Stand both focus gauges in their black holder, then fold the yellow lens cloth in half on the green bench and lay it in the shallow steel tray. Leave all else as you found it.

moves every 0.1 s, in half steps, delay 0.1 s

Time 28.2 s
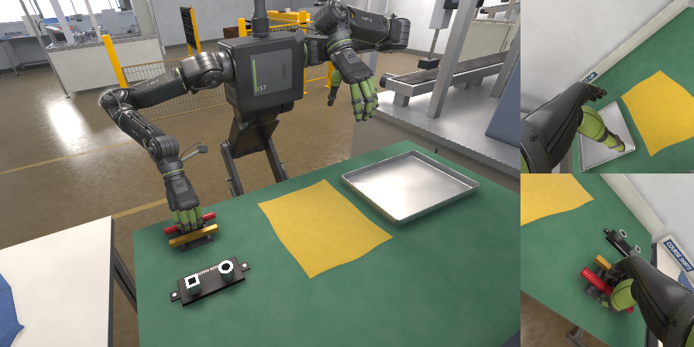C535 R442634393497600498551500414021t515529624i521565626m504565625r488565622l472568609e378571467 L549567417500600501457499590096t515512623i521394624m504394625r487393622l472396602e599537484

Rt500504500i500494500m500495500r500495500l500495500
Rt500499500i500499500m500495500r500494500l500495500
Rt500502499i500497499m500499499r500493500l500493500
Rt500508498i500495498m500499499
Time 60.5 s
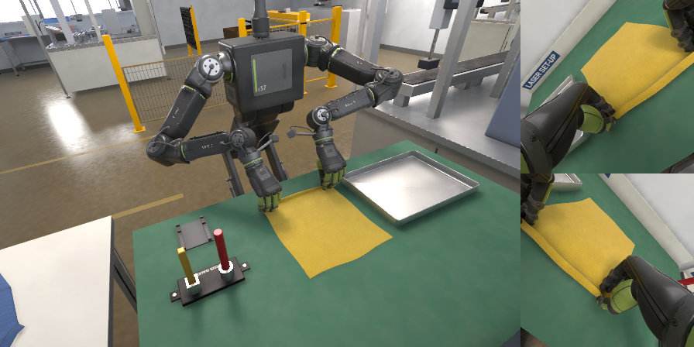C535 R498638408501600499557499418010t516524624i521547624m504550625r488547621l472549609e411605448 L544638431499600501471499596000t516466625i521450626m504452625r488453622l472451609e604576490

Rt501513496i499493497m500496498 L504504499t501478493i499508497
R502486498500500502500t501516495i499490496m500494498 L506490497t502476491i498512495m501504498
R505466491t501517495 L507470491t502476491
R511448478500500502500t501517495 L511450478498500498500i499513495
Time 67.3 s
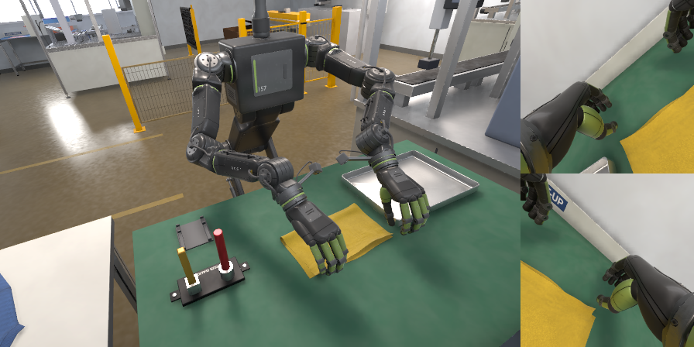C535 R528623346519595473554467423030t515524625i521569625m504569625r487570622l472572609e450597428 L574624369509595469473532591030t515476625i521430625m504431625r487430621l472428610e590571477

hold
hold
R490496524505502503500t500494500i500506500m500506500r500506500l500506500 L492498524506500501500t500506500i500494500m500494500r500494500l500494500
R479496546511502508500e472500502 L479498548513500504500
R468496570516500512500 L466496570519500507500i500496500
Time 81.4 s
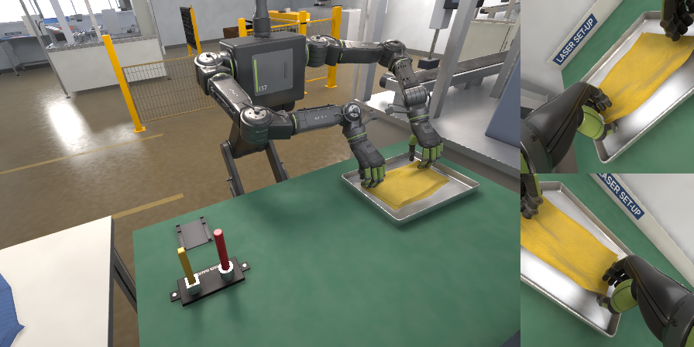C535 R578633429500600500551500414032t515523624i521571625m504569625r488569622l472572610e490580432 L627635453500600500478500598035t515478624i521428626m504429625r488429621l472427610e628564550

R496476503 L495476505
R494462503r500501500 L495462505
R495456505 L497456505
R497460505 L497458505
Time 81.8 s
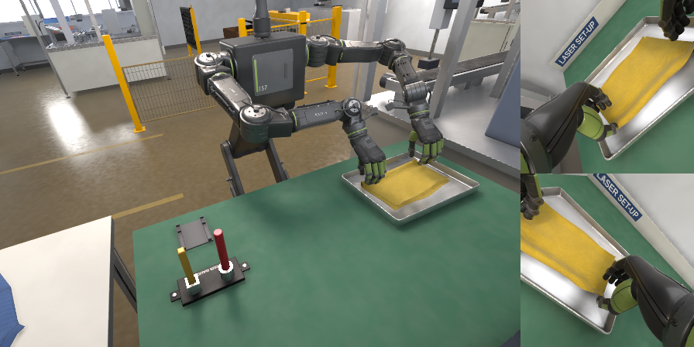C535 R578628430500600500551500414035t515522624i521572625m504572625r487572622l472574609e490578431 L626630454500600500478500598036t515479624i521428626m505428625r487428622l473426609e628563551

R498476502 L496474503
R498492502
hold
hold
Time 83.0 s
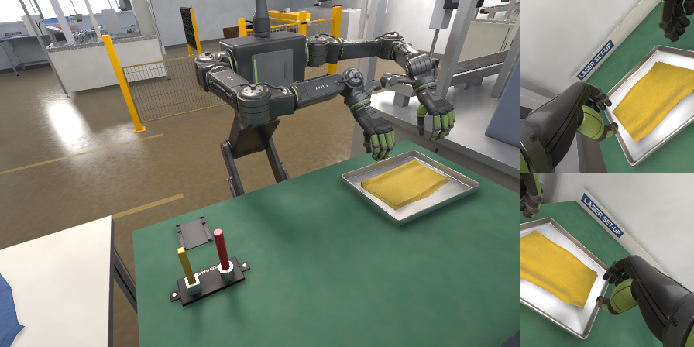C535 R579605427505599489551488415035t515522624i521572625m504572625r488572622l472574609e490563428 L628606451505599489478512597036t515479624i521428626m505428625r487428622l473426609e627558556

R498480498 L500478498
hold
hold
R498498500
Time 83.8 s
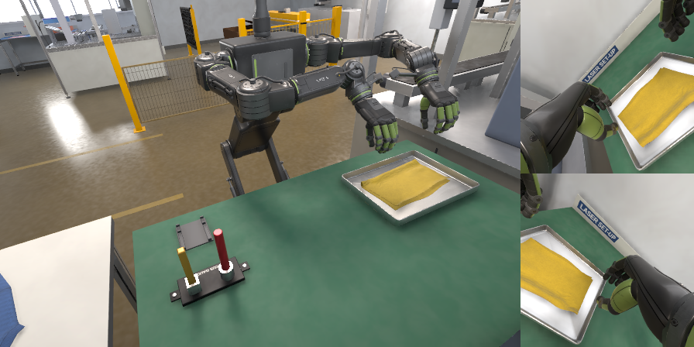C535 R580600426506599486551485415035t515522624i521572625m504572625r488572622l472574609e491560428 L628601450506599486478515596036t515479624i521428626m505428625r487428622l473426609e627557556

hold
hold
hold
hold
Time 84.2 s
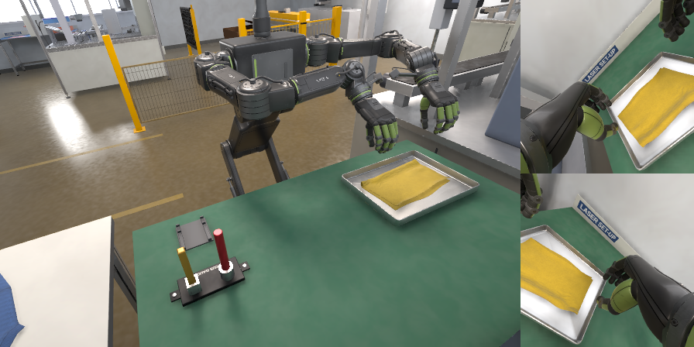C535 R580600426506599486551485415035t515522624i521572625m504572625r488572622l472574609e491560428 L628601450506599486478515596036t515479624i521428626m505428625r487428622l473426609e627557556

done
